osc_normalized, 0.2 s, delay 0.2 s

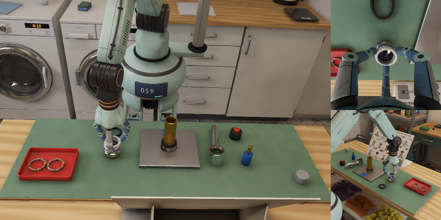R 463 -124 73, -1 0 -100, 50 87 -1, 49, tips 0 -32 147, 29 17 147, -28 16 147. Base. Camera 1176 -7 764, -79 5 -62, 3 100 5

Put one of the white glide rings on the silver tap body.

[-0.015, 0.078, 0.162, 0.000, -0.001, -0.073, 0.54, 0.000, 0.000, 0.000, 0.000, 0.000, 0.000, 0.000, 0.000, 0.000, 0.000, 0.000, 0.000]
